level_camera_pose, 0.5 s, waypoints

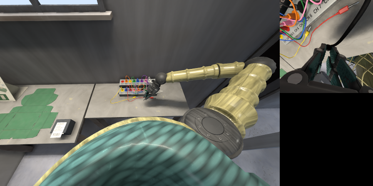R 63 700 461, -40 91 -7, 63 22 -74, 13. Base. Head -30 54. Camera 836, 0 81 58, 100 0 0
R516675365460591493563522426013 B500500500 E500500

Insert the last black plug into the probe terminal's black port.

R533662382485598512580519443000 E501499
